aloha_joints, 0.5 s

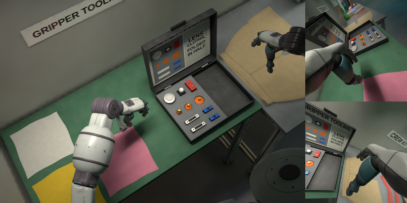R joints 144 52 -71 111 -100 97 -124, 706 -201 328, 0 0 -100, 100 0 0, 119, tips 21 -14 152, 30 130 154, 6 130 155. L joints 129 76 -80 105 115 -71 -35, 678 373 128, 1 -1 -100, -46 89 -1, 58, tips 21 -19 153, 29 -96 155, 6 -98 155. Torso joints 282. Base. Camera -17 433 1490, 48 -10 -87, -27 -96 -4
[2.256, 1.326, -1.404, 1.827, 2.005, -1.232, -0.608, 0.48, 0.021, -0.019, 0.153, 0.029, -0.096, 0.155, 0.006, -0.098, 0.155, 2.509, 0.910, -1.247, 1.937, -1.743, 1.693, -2.158, 1.00, 0.021, -0.014, 0.152, 0.030, 0.130, 0.154, 0.006, 0.130, 0.155, 0.282, 0.000, 0.000, 0.000]

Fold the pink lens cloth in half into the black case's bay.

[2.222, 1.412, -1.410, 1.666, 2.134, -1.398, -0.996, 0.47, 0.021, -0.020, 0.153, 0.030, -0.096, 0.155, 0.006, -0.096, 0.155, 2.507, 0.910, -1.248, 1.937, -1.744, 1.692, -2.159, 1.00, 0.021, -0.014, 0.152, 0.030, 0.130, 0.154, 0.006, 0.130, 0.155, 0.283, 0.000, 0.000, 0.000]
